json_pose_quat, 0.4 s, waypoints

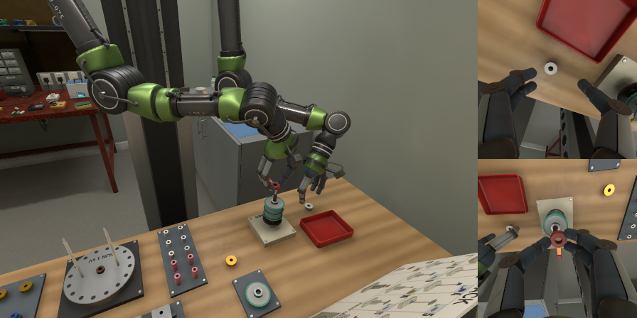R 394 239 182, 0 0 -100, 1 -100 0, 19, tips 0 -18 145, 12 18 147, -12 17 147. L 367 399 73, 0 1 -100, 33 -94 -1, 64, tips 0 41 145, 12 -40 147, -12 -40 146. Base. Camera 821 -75 561, -78 37 -51, 41 91 3
{"right": {"position": [0.394, 0.239, 0.182], "rotation": [0.001, -1.000, -0.003, 0.001], "gripper": 0.019, "thumb": [0.000, -0.018, 0.145], "index": [0.012, 0.018, 0.147], "middle": [-0.012, 0.017, 0.147]}, "left": {"position": [0.367, 0.399, 0.073], "rotation": [0.004, -0.986, -0.168, 0.000], "gripper": 0.064, "thumb": [0.000, 0.041, 0.145], "index": [0.012, -0.040, 0.147], "middle": [-0.012, -0.040, 0.146]}, "base": [0.000, 0.000, 0.000]}

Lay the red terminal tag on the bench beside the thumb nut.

{"right": {"position": [0.405, 0.157, 0.151], "rotation": [-0.001, -1.000, -0.002, -0.001], "gripper": 0.004, "thumb": [0.000, -0.012, 0.143], "index": [0.012, 0.014, 0.145], "middle": [-0.012, 0.011, 0.145]}, "left": {"position": [0.379, 0.332, 0.163], "rotation": [0.001, -0.993, -0.115, 0.003]}}
